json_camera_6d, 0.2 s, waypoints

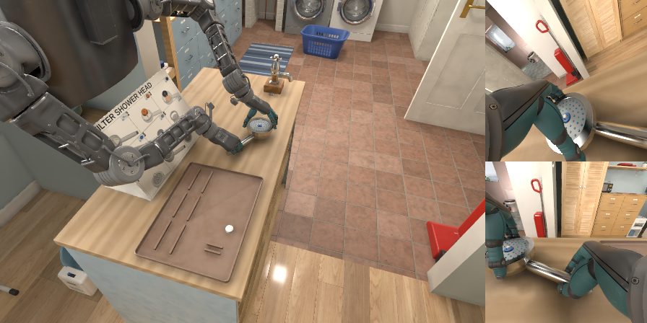R -23 -55 1168, 29 34 89, 81 41 -42, 9, tips 15 30 124, 15 62 125, 6 45 63, -10 43 56. L 74 -150 1227, 0 71 70, -100 -3 4, 96, tips 16 18 120, 21 -109 122, 4 -106 125, -13 -100 122. Base. Camera 784, 0 -72 -69
{"right": {"position": [-0.023, -0.055, 1.168], "rotation": [0.509, -0.846, 0.158, 0.809, 0.407, -0.424], "gripper": 0.009, "thumb": [0.015, 0.030, 0.124], "index": [0.015, 0.062, 0.125], "middle": [0.006, 0.045, 0.063], "ring": [-0.010, 0.043, 0.056]}, "left": {"position": [0.074, -0.150, 1.227], "rotation": [-0.048, 0.700, -0.713, -0.999, -0.032, 0.036], "gripper": 0.096, "thumb": [0.016, 0.018, 0.120], "index": [0.021, -0.109, 0.122], "middle": [0.004, -0.106, 0.125], "ring": [-0.013, -0.100, 0.122]}, "base": [0.000, 0.000, 0.000]}

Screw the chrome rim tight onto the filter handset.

{"right": {"position": [-0.023, -0.056, 1.167], "rotation": [0.508, -0.847, 0.158, 0.809, 0.407, -0.424], "gripper": 0.000, "thumb": [0.016, 0.044, 0.120], "index": [0.017, 0.047, 0.120], "middle": [0.006, 0.045, 0.063], "ring": [-0.010, 0.043, 0.056]}, "left": {"position": [0.073, -0.149, 1.228], "rotation": [-0.389, 0.641, -0.662, -0.921, -0.274, 0.276], "gripper": 0.093, "thumb": [0.016, -0.008, 0.125], "index": [0.021, -0.092, 0.128], "middle": [0.004, -0.097, 0.127], "ring": [-0.013, -0.102, 0.122]}, "base": [0.000, 0.000, 0.000]}
